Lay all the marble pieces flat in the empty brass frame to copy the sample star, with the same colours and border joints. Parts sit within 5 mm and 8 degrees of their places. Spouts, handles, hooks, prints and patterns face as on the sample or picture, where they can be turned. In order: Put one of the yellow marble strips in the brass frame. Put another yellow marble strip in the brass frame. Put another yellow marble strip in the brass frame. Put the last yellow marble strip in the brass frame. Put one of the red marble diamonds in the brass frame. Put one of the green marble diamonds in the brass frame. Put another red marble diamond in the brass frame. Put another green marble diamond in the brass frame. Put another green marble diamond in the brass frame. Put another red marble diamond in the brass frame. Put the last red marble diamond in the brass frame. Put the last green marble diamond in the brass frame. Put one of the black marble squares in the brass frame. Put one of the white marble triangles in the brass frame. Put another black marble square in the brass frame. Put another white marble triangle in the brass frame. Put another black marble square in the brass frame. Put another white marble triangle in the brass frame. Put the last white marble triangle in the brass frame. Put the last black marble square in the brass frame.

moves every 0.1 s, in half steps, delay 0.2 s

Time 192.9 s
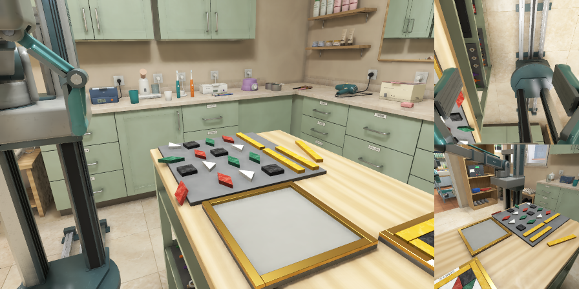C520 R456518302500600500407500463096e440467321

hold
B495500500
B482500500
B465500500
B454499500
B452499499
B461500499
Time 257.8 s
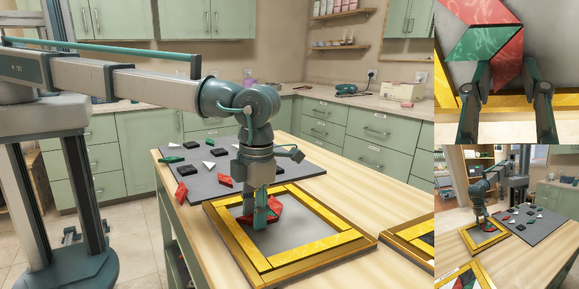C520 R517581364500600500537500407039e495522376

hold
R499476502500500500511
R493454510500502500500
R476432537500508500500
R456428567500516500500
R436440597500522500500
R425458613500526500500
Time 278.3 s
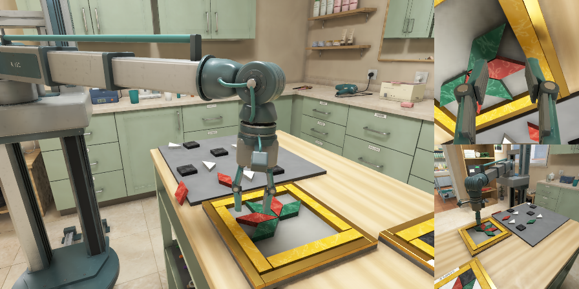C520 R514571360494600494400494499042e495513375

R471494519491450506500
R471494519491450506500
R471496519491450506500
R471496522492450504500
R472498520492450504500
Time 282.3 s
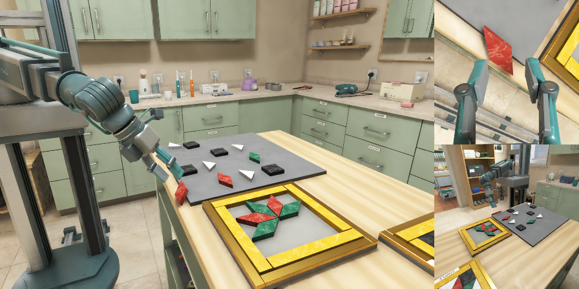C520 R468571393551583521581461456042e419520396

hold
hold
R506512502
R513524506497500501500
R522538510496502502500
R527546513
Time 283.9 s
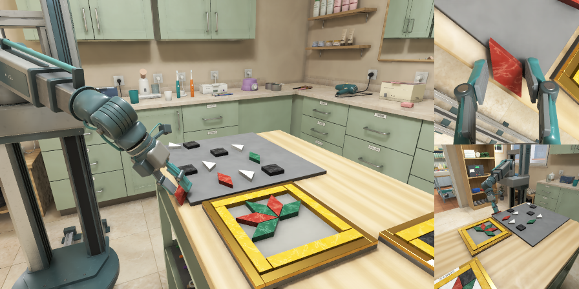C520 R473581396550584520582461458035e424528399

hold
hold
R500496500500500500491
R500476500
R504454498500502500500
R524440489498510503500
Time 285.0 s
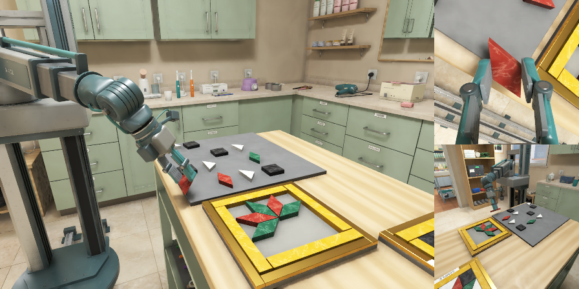C520 R479572394549586515579464451033e430519399

R569498464499548516500
R568500466499548516500
R568500466501548517500
R569500469501548517500
R569500469503548517500
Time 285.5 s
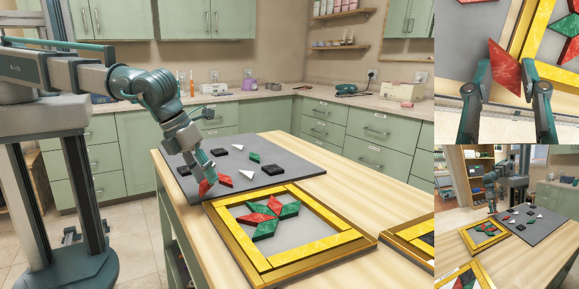C520 R494570386540592497562471427033e451516399

R567500468503548517500
R567500468504546515500
R567500468506546516500
R569500469507546514500
R569500469509548516500
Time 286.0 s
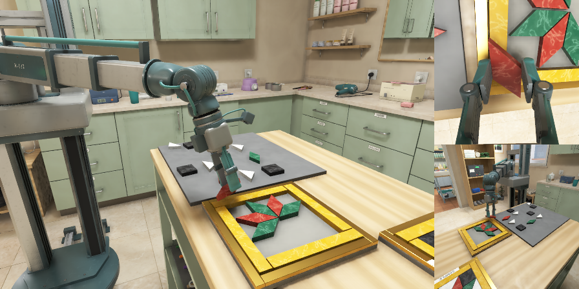C520 R506570380528595489540478411033e468514397

R569500469509548516500
R569500469510548514500
R569500469511546512500
R569502469512546511500
R568502470512546511500
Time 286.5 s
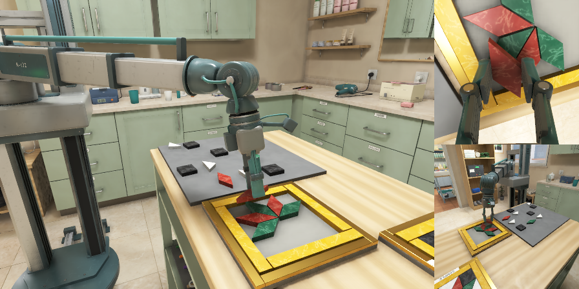C520 R520570374514598488511486402033e489513391

R568502470512548511500
R568504470515548510500
R566508469514546507500
R562520472513538506500
R552528477509528504500
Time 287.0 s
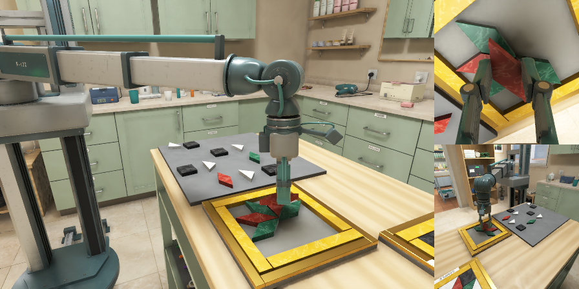C520 R533571368503600494479494402033e509513382

R533526486506518502500
R517516492
hold
hold
hold
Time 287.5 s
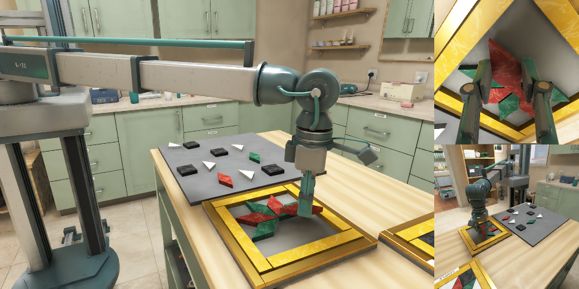C520 R543575364500600500460500408033e520517374

R500504500500498500500
R501510498500496500500
R501516498
R501520498
R499524502
R498524503
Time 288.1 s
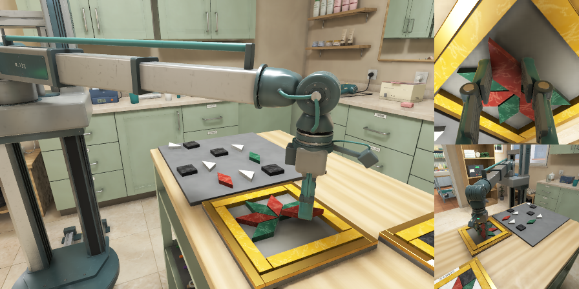C520 R543577364500600500461500408033e521518374

R499518504500502500500
hold
hold
R500500500
hold
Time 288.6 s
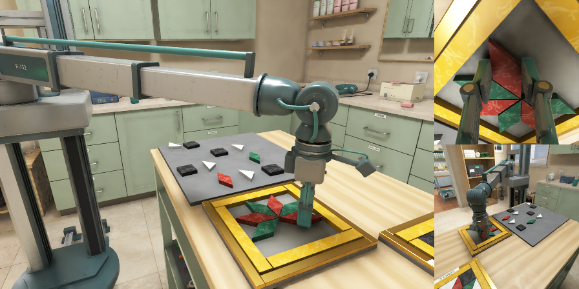C520 R543581364500600500461500408033e520521374

hold
R500500500500500500510
R500500500500500500506
hold
hold
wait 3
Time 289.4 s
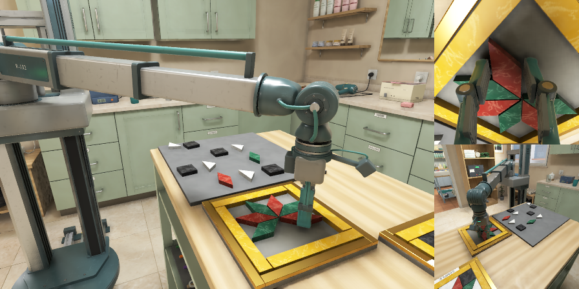C520 R543581364500600500461500408039e521521374

hold
R499480502500500500511
R493458507
R473438530500506500500
R449432555500512500500
R427444581500516500500
R415460595500518500500
R408478602500520500500
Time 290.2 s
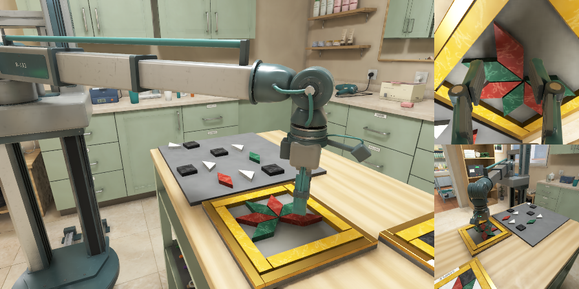C520 R538572369500600500458500409050e514512381

R406490606500520500500
R405498607500520500500
R406502606500520500500
R406506606500520500500
R409510601500520500500
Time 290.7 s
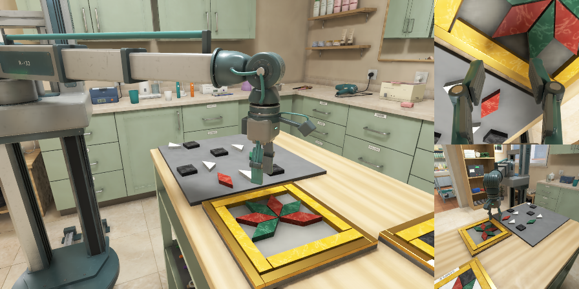C520 R522568387500600500447500415050e499510397

R425518584500516500500
R445524562500512500500
R470520535
hold
hold
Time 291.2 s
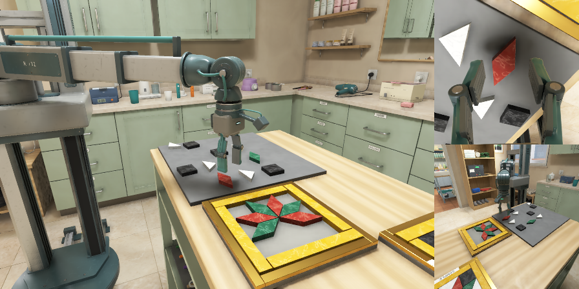C520 R504571407500600499436500423050e480513415

hold
hold
R500522500503500499500
R502542501
R502556501
R503552502502500501500
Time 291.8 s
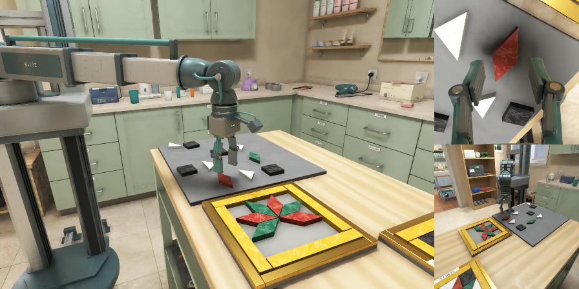C520 R504572408500600500436500423050e480513416

R502534501
hold
R500506500
hold
hold
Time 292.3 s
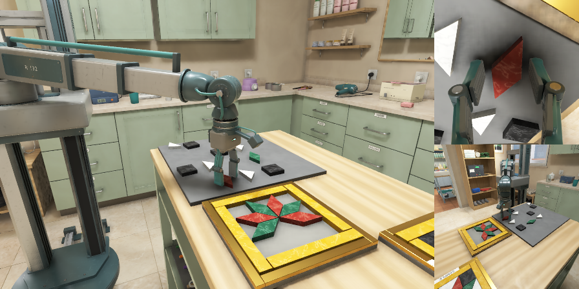C520 R504581408500600501436501423050e480521415

R500500500500500500476
hold
hold
hold
hold
hold
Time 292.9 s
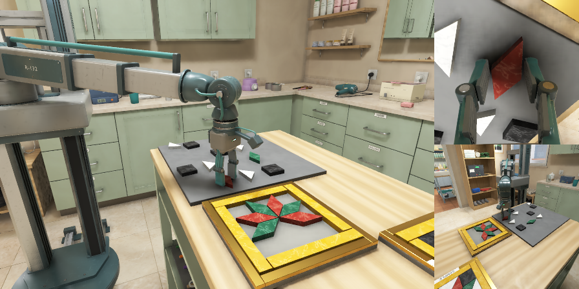C520 R504581408500600501436501423033e480521415

R501488498500500500491
R503470495
R512454474500506500500
R528454439500514500500
R544464405500524500500
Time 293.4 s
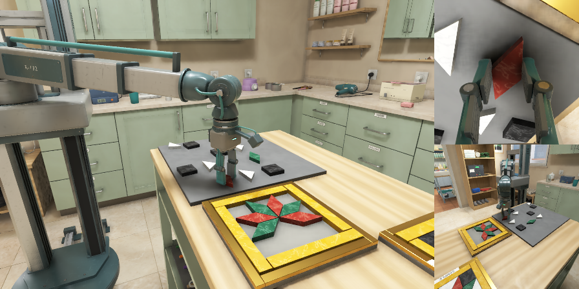C520 R504578408500600501436501423033e481518415

R555480381500530500500
R560490370499532502500
R560498367499534502500
R561500368497534501500
R560500367498536499500
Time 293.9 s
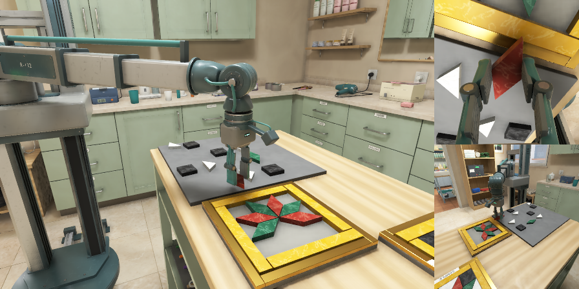C520 R513573388500600501424501435033e492514395

R560500370498536499500
R560504370500534500500
R553510384500530500500
R542518408500522500500
R527518438498514499500
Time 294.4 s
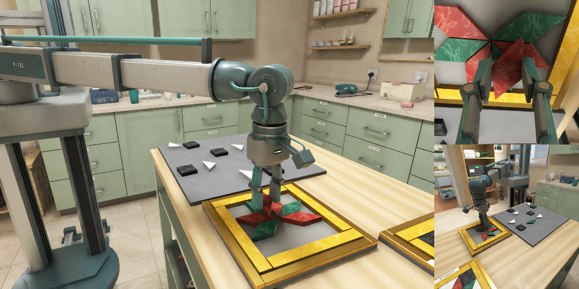C520 R526573362500600501410500456033e505515371

R515514467
R506506487
hold
hold
R500506500500502500500
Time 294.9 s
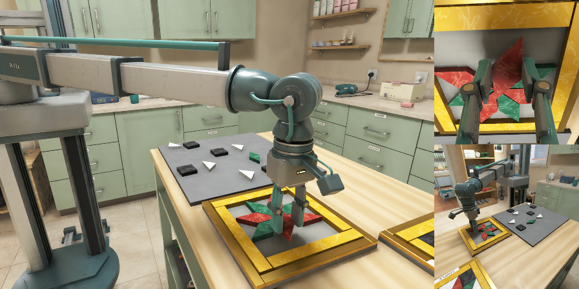C520 R530576352500600500407500463033e508517364

R503514499
R503520499
R500522500
R499522502
R497522501
R497518501
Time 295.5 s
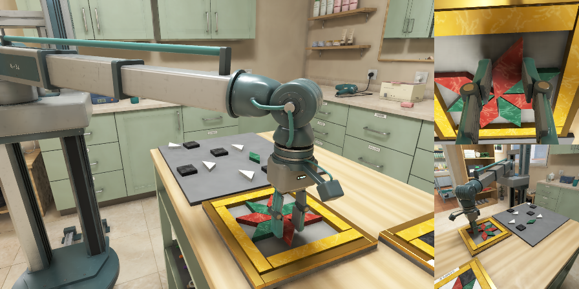C520 R530579352500600500407500464033e508520364

hold
hold
hold
hold
R500502500500498500510
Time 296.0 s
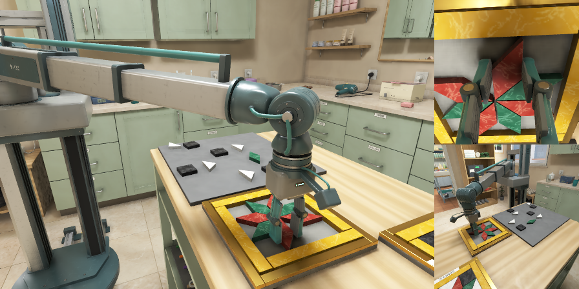C520 R530581352500600500407500464033e508522364

R500502500500498500506
hold
hold
hold
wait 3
R501478503500500500511
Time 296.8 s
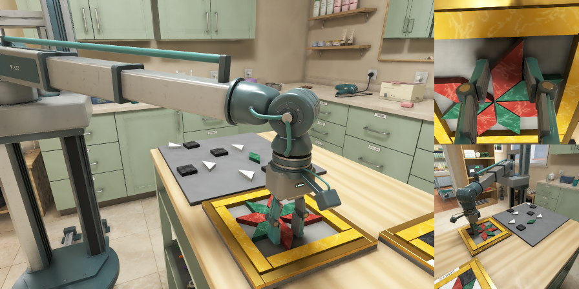C520 R530582352500600500407500463039e508522364

R499456512500502500500
R500434540500506500500
R500426577500512500500
R498438611500518500500
R498458633500522500500
R497478642500522500500
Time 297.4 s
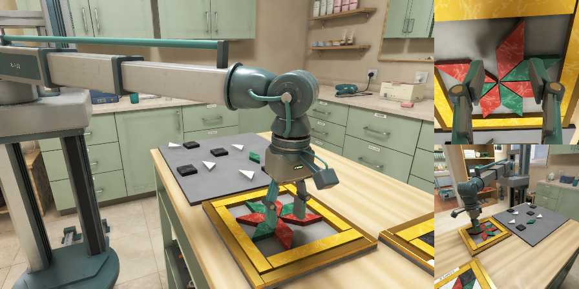C520 R530573357500600500406500466050e508515368

R498490645500522500500
R498496648500524500500
R498500648500524500500
R498500648500524500500
R498502648500522500500
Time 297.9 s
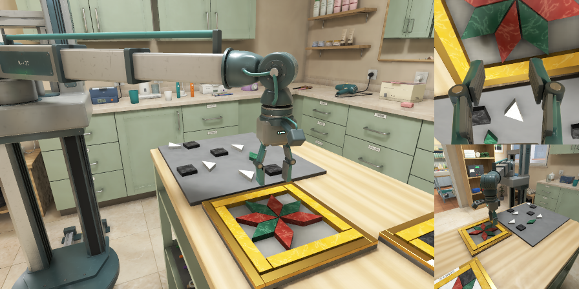C520 R529568387500600500402500482050e506510399

R498502648500522500500
R498502648500524500500
R498500648500524500500
R498500648502524501500
R498504648502522501500
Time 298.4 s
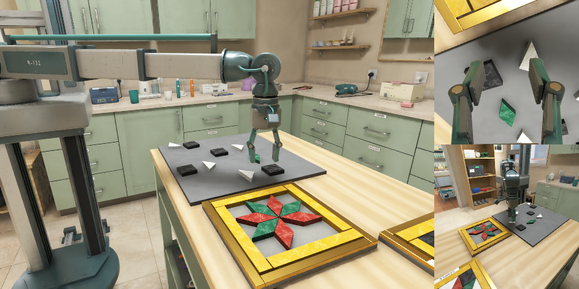C520 R529568417500600499400500498050e504510425

R498510640502522501500
R499518617500516500500
R499524585500512500500
R498520549
hold
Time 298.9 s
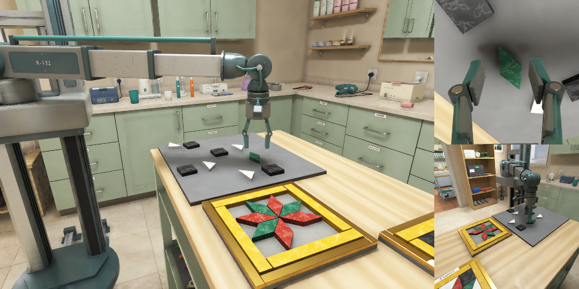C520 R529570444500600499401500513050e504512448

R500504507
hold
hold
R500520500501498498500
R500540500503498499500
R500552500
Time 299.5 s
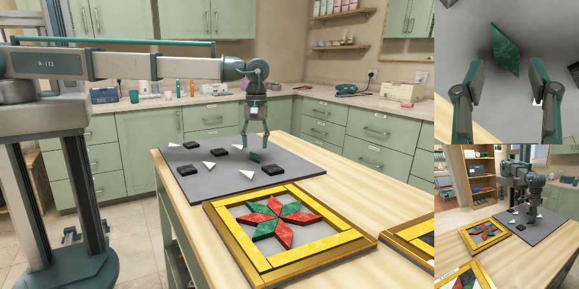C520 R528572449500600499401500515050e504514451

R500548500
R500530500
R500516500
hold
hold
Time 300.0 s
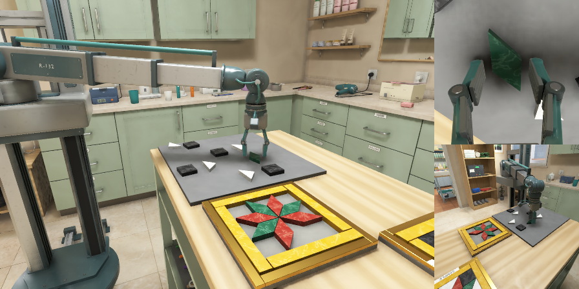C520 R528580449500600500401500514050e504521450

hold
hold
R500500500500500500476
hold
hold
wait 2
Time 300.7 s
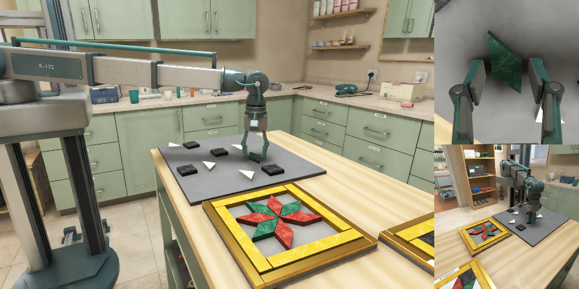C520 R528580449500600500401500514040e504521450

hold
hold
R500500500500500500491
R501490498
R501470496
R503456473500498500500
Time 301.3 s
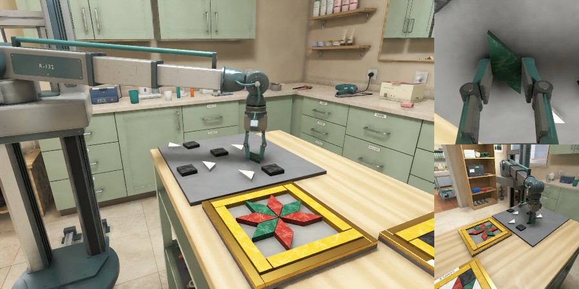C520 R529580449500600500401500514033e504521450

R505452438500492500500
R510462401500486500500
R511478378500480500500
R512490366500478500500
R512498362500476500500
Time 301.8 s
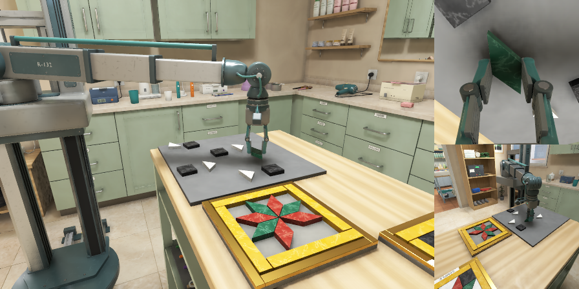C520 R530573439500600501400500509033e505514439

R512498362500476500500
R514500360498476499500
R512500362498478499500
R514500360498478499500
R514500363500476500500
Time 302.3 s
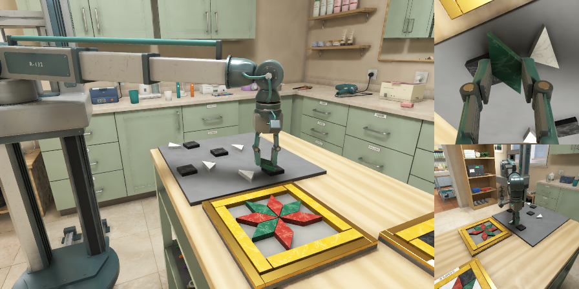C520 R532572414500600501400500495033e508514419

R514500363500476500500
R512500362500476500500
R512498362498476499500
R512500362498476499500
R513504365497476501500
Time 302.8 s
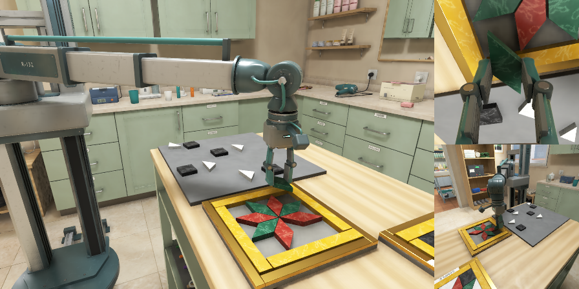C520 R535572384500600501403500477033e512514390

R511510378499480502500
R509518403
R506518437500494500500
R503512466
hold
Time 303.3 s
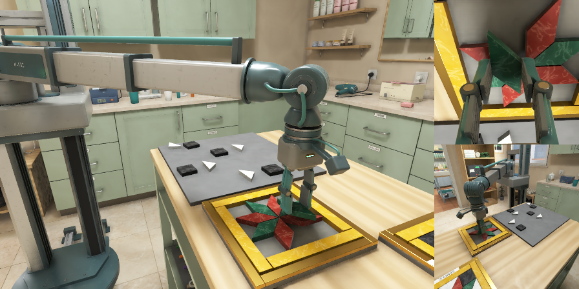C520 R537574359500600501407500464033e515516369

hold
hold
R502508501498498499500
R502514501
R502520501
R500520500
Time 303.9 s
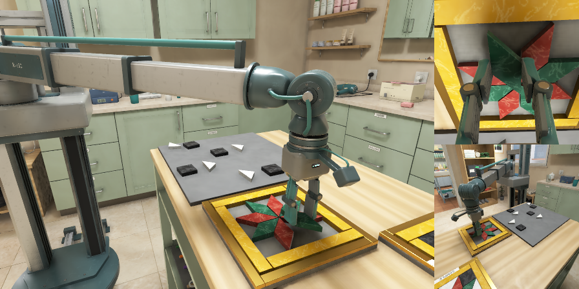C520 R538575357500600500407500463033e515517368

R500518500
R499512502
R499508502
hold
hold
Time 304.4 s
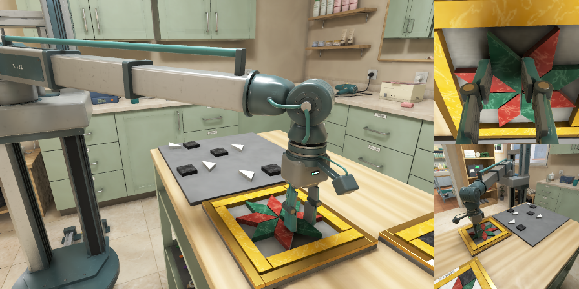C520 R538579357500600500407500462033e515520368

hold
R500500500500500500510
R500500500500500500506
hold
hold
hold
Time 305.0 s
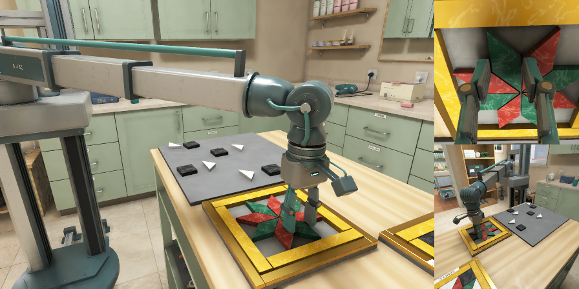C520 R538579357500600500407500462041e515520368

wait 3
R498478503500500500526
R494456513
R483438544
R470438581
R458454614500498500500
